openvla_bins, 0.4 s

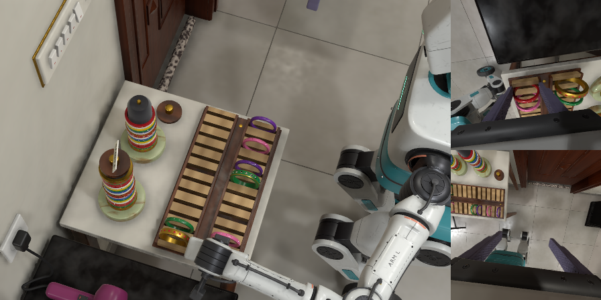R 216 -377 1484, -6 46 89, 33 -83 45, 128. L -12 246 1543, 5 14 99, -95 -29 9, 70. Base. Camera 1531, 6 -46 -89

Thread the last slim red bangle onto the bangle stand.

128 128 128 128 128 128 255 126 116 110 125 127 131 121 128 128 128
